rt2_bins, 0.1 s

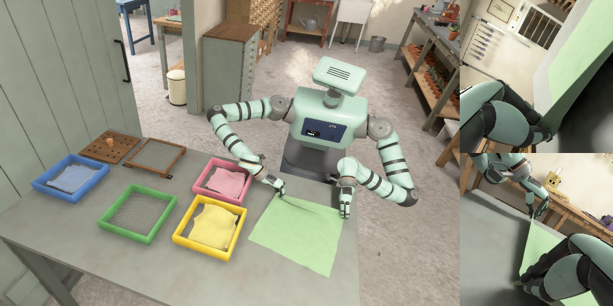R 492 -116 28, -17 34 -93, 35 90 26, 0, tips 10 35 104, 19 39 104, 2 41 107. L 522 137 29, 40 21 -89, -92 6 -39, 0, tips 12 -32 105, 16 -41 105, 3 -41 105. Base. Camera 1296 -103 858, -74 -23 -63, -33 94 4

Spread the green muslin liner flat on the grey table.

0 126 128 128 125 128 141 254 128 128 128 128 128 128 128 128 128 128 128 128 128 128 128 255 128 128 128 128 128 128 128 128 128 128 128 128
